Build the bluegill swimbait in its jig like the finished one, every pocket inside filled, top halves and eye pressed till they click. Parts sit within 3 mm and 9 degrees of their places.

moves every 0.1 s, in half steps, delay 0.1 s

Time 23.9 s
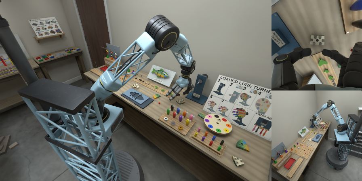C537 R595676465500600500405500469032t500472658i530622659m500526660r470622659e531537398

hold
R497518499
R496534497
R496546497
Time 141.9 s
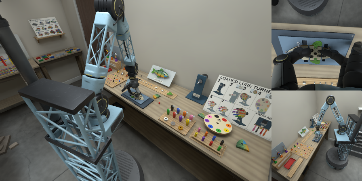C537 R492684484500600500426500567032t500471658i530619662m500526660r470621660e472512436

R520486603500446500500r500505496
R522494614501436502500i500503497
R521500612501428502500r500503497
R522502611503424501500
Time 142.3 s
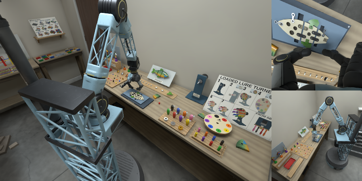C537 R496681504500600500406500534032t500471658i530624658m500526660r470625657e479518442

R522506609502422499500
R520506610502422499500
R520510610502424499500e545558548
R520512610503424501500e546562550
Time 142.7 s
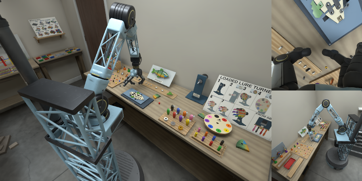C537 R500682527500600499402500480032t500471658i530625657m500526660r470625656e490529451

R520514610503428501500e544568551
R522514611502432499500e544574551
R520516606502442499500e534576550
R516514594502454499500
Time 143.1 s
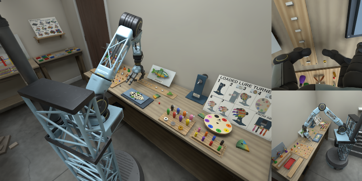C537 R504685549500600499424499435032t500471658i530625657m500526660r470625656e499544462

R511512565502470499500
R507504533
hold
hold
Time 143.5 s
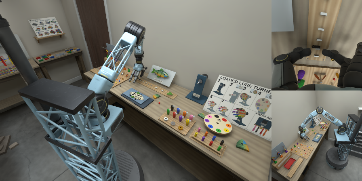C537 R506687560500600499437499422032t500471658i530625657m500526660r470625656e500551466

R499500498
R499502498
R502512499499500498500
R504524498497502495500
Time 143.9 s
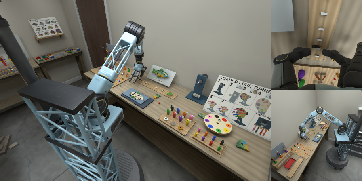C537 R506687560500600500437500423032t500471658i530625657m500526660r470625656e500551467

R504530498
R500522500
R502512499
hold
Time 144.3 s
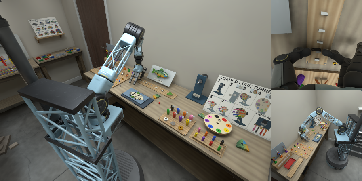C537 R507692560502600498436500423032t500471658i530625657m500526660r470625656e500553469

hold
hold
Rt500502500m500498500
Rt500505500m500494500
Rt500505500
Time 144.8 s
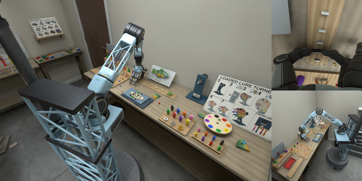C537 R507692560502600498436500423030t500472658i530625657m500525660r470625656e500553469

Rt500504500m500494500
Rt500499500m500499499r500499501
Rt500499499i500497503m500497498r500496503
R500500500497500499500i500494505m500498498r500494505
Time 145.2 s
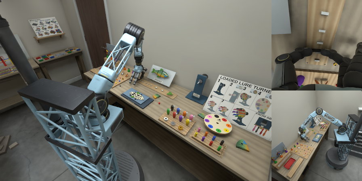C537 R507692560502600498436500423024t500474658i530625657m500522661r470625657e500553469

R500500500494500494500t500501499m500497499r500494505
R502500499491500487500r500495504
R502500499487500484500i500497503r500496503
R501500497487500484500i500497502
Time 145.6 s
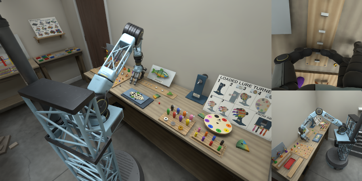C537 R507692560508600494436500423024t500474658i530619662m500521660r470618662e495554473

R504500495487500484500
R510500492487500484500i500501499r500499501
R506500494
R504500498497500495500
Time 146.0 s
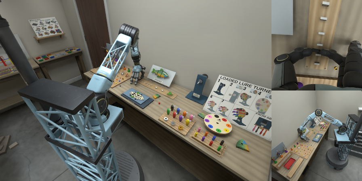C537 R509692559517597485436500423024t500474658i530614666m500521660r470616664e490555477

hold
hold
hold
Rt500501500i500502499m500499500
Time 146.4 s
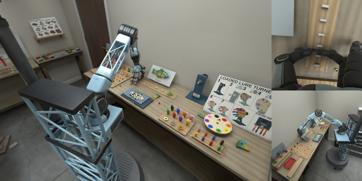C537 R509692559519597485436500423024t500474658i530616664m500521660r470616664e489555477

Rt500499500i500501500m500499500
Rm500501500
Ri500499501
Rt500498500m500502500
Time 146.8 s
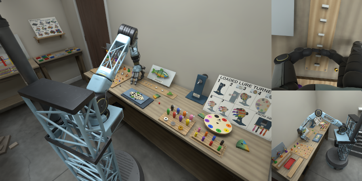C537 R509692559519597485436500423025t500473658i530617664m500521660r470616664e489555477

Rt500498500m500502500
Rt500497500m500504500
Rt500498500m500503500
Rt500499500
hold
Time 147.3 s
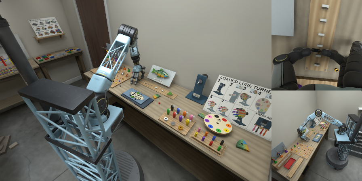C537 R509692559519597485436500423031t500471658i530616664m500525660r470616664e489555477

R499490498509500511500e513482482
R497470499525500532500e535454447
R502460499529500536500i500503498m500501500r500503498e542448436
R504472500520500523500t500501500i500505495r500506495e530470458
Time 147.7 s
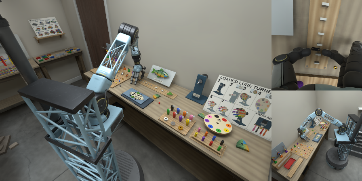C537 R508689559506600494436500423032t500470658i530617664m500525660r470616664e494549470

R499494503508500510500i500506495r500507495
Ri500505496r500505495
R501500497i500505496r500504497
Ri500504496
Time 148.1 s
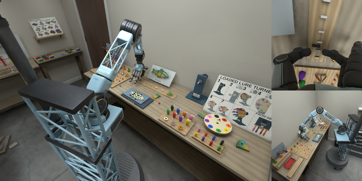C537 R508687559500600500436500423032t500471658i530621660m500526661r470623659e495548468

Ri500503497
R502510499500508500500i500504497
R507528496500520500500
R508538498500524500500i500503497
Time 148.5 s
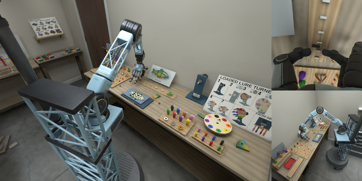C537 R508688559500600500433500426032t500471658i530623659m500526661r470624658e495549469

R504532498
R500516500
hold
R500502500
